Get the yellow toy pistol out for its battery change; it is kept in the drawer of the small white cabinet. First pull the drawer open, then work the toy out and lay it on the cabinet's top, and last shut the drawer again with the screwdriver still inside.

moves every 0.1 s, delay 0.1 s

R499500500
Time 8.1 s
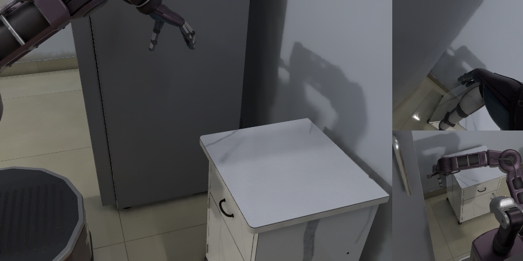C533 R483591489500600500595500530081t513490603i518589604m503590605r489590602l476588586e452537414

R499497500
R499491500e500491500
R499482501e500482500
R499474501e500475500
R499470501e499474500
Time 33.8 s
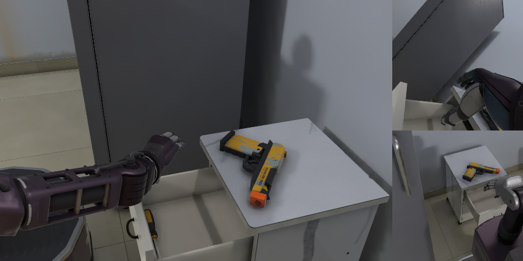C533 R478628413518580557526440576071t513497604i518581605m503581605r490581602l477582589e419581333

R458513479508506495500
R460514480506508496500
R459516480506511497500
R456519479505514497500
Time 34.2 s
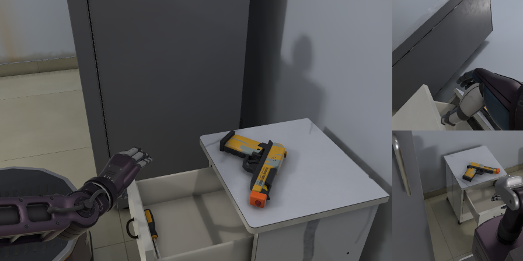C533 R463633405528573563530432567071t513497604i518581605m503581605r490581602l477582589e403581327

R456526478504517498500
R466536483501519500500
R479545490498519502500
R492550498495518504500
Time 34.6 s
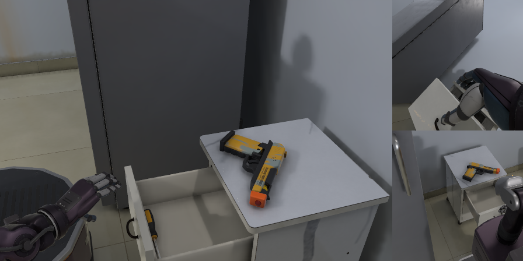C533 R450643399541570558541429557071t513497604i518581605m503581605r490581602l477582589e383587329

R503547502494515505500
R513534506495511504500
R522520508497506503500
R529508510
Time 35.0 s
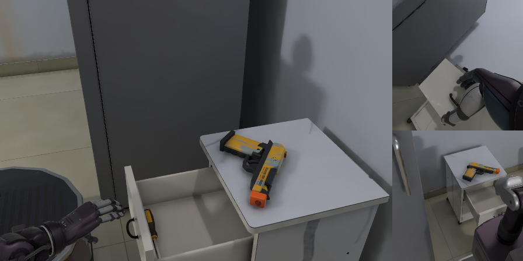C533 R453660400547576545555435552071t513497604i518581605m503581605r490581602l477582589e376603339

R536502511
R543500513
R549500515r499503499
R551499516r499504499
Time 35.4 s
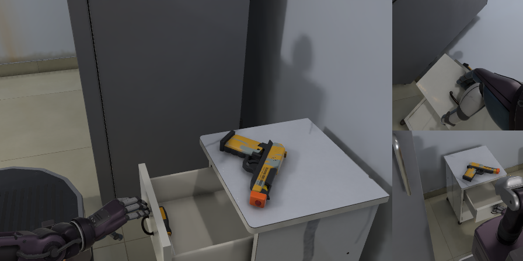C533 R466661404547576544556435552071t513497604i518581605m503581605r490579603l477581589e385607341

R552499516r498504499
R552499517r498504500
R550499516r498505500
R543499514
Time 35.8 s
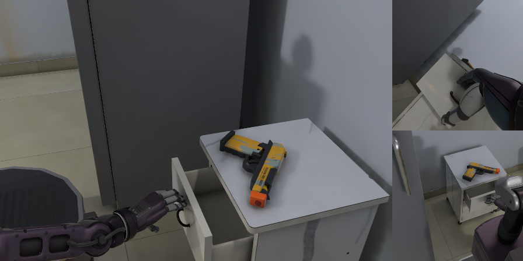C533 R488661411547577544556436552071t513497604i518581605m503581605r490580602l477581589e407610348

R536499511
R529499509r499505499
R525499508
R521499507
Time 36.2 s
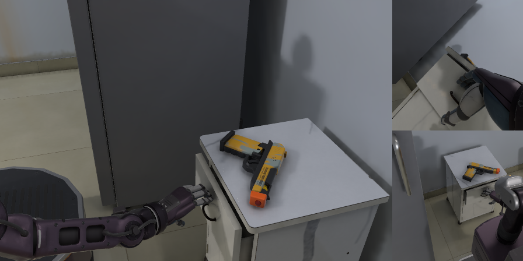C533 R500661414547577544556436552071t513497604i518581605m503581605r490580602l477581589e416610353

R517499506
R512499504r499505500
R509499503r499506500
R506499502
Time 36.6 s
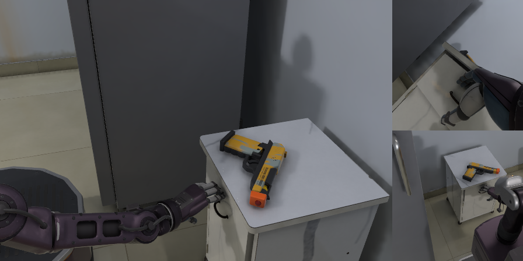C533 R506661416547577544556436552071t513497604i518581605m503581605r489581602l477581589e422610356

R504499502
R503500502r499505499
hold
R502500501
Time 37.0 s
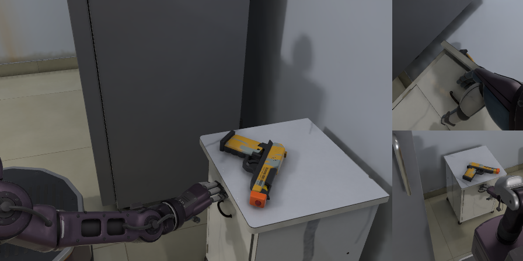C533 R507661417547577544556436552071t513497604i518581605m503581605r489582602l477581589e424610358

R501499501
R502499501
hold
R502500501r499505499
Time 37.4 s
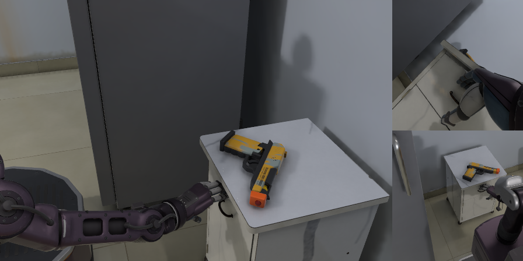C533 R508660417547577544556436552071t513497604i518581605m503581605r489581602l477581589e424610358

hold
hold
R500499501
hold
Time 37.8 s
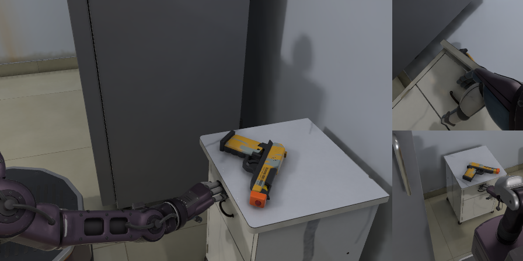C533 R508661417547577544556436552071t513497604i518581605m503581605r489582602l477581589e425610358

hold
R491497498t500499500i500502500m500502500r500506499l500502499
R482494495t500492499i500506500m500509500r500515498l500507496
R471491491r500511499
R465489489i500506499r500503500
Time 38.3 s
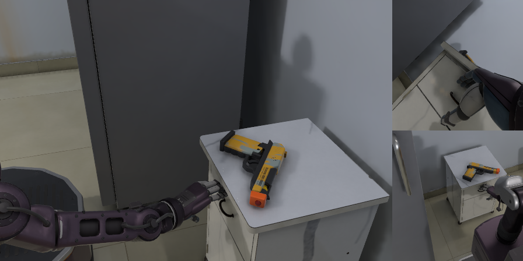C533 R506659416547577544556436552076t513495604i518584605m503583605r489588601l477583588e422610356

R461488488r501497501
R462488488r501496501l499502499
R467490490
R474492493
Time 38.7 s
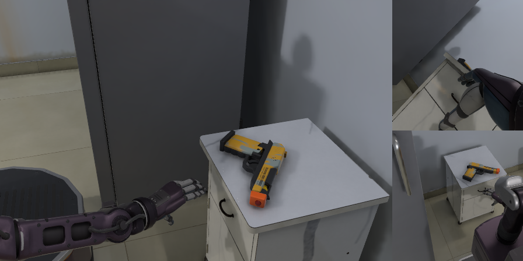C533 R492655412547577544556436552081t513489603i518589604m503589605r490591602l477587586e409608347

R484495496
hold
hold
hold
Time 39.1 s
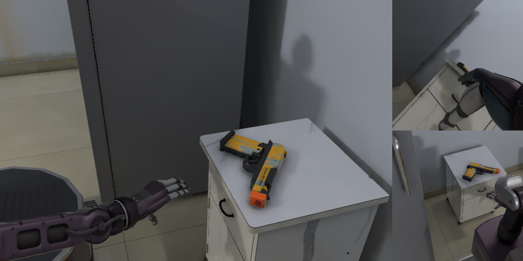C533 R485653409547577544556436552081t513489603i518589604m503589605r490591602l476588586e403607343

hold
hold
hold
hold
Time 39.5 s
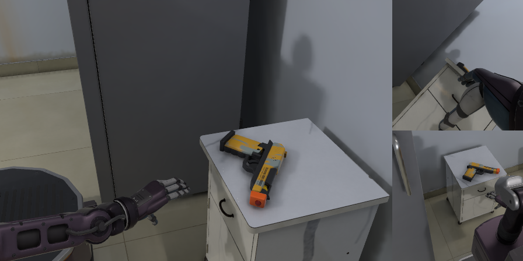C533 R485653409547577544556436552081t513489603i518589604m503589605r490591602l476588586e403607343

hold
hold
hold
hold
hold
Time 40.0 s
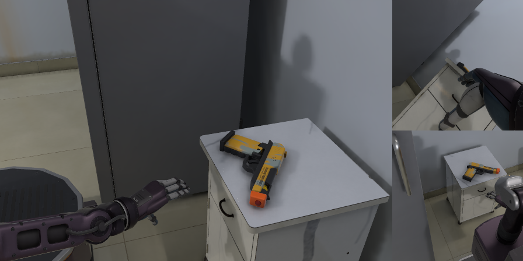C533 R485653409547577544556436552081t513489603i518589604m503589605r490591602l476588586e403607343

hold
hold
hold
hold
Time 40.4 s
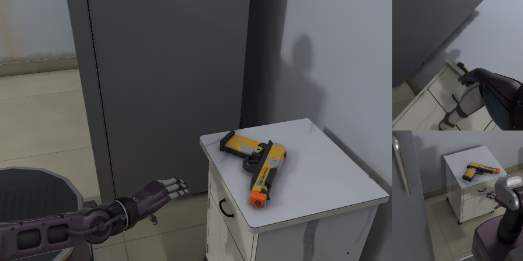C533 R485653409547577544556436552081t513489603i518589604m503589605r490591602l476588586e403607343

done
